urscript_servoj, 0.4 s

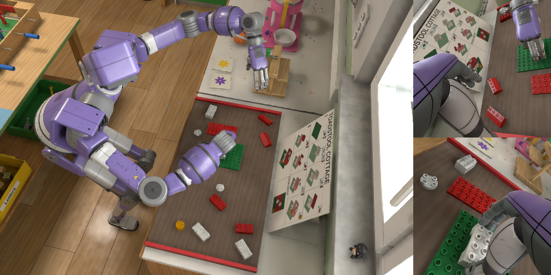R joints 104 26 -70 86 91 -69 -36, 537 21 44, 0 0 -100, 2 100 0, 57, tips 15 12 125, 24 84 126, 7 84 125, -10 43 56. L joints 127 54 -69 72 108 -83 -39, 599 277 220, 0 0 -100, -50 86 0, 96, tips 15 12 123, 21 -106 124, 4 -106 125, -13 -107 122. Torso joints 292. Base. Camera 664 -801 1290, -13 56 -81, 97 24 0
servoj([1.8173, 0.4480, -1.2164, 1.5028, 1.5937, -1.1958, -0.6219]) # right
rq_move(103) # right
set_thumb([0.015, 0.012, 0.125]) # right
set_index([0.024, 0.084, 0.126]) # right
set_middle([0.007, 0.084, 0.125]) # right
set_ring([-0.010, 0.043, 0.056]) # right
servoj([2.2086, 0.9417, -1.2124, 1.2649, 1.8868, -1.4445, -0.6844]) # left
rq_move(0) # left
set_thumb([0.015, 0.012, 0.123]) # left
set_index([0.021, -0.106, 0.124]) # left
set_middle([0.004, -0.106, 0.125]) # left
set_ring([-0.013, -0.107, 0.122]) # left
set_torso([0.292])
set_base([0.000, 0.000, 0.0000])

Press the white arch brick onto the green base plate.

servoj([1.8120, 0.4477, -1.2202, 1.5006, 1.5851, -1.1914, -0.6231]) # right
rq_move(143) # right
set_thumb([0.018, 0.052, 0.113]) # right
set_index([0.022, 0.063, 0.123]) # right
set_middle([0.006, 0.062, 0.119]) # right
set_base([0.000, 0.000, -0.0001])
